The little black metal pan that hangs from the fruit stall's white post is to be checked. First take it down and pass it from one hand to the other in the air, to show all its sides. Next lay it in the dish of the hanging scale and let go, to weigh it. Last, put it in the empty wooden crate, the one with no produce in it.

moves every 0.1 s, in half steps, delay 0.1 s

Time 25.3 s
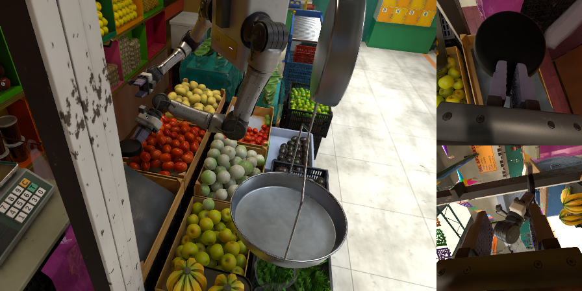C537 R412674581474500403500600500050e471644685 L427690503453559434418500557011e527674516

R500546500e501542498 L500542500e500540500
R500554500e501548496 L500552500e501542498
R500548500e500544497 L500548500e501542498
R500540500e500540500 L500540500e500542500
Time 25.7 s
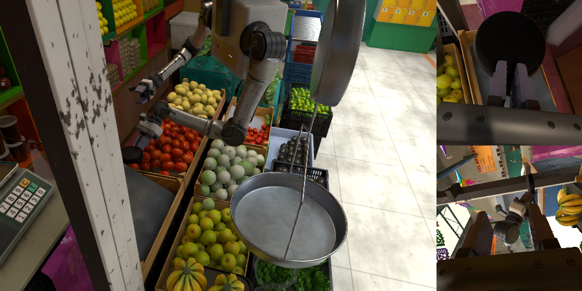C537 R412684581474500403500600500050e471653684 L427699503453559434418500557011e527683516

R498540499e500542500 L500540500e500542500
R498544499e501544498 L500542500e500542500
R501540498e500542500 L501540498e500542500
R500538500e499540502 L500540500e500542500
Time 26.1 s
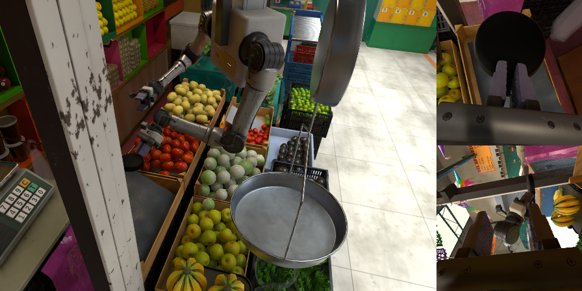C537 R412693581474500403500600500050e471662684 L427709503454559434418500557011e528692516

R500542500e500542500 L500542500e500542500
R500542500e500542500 L500540500e500542500
R500542500e500542500 L500540500e500542500
R499540502e499540502 L500538500e500542500
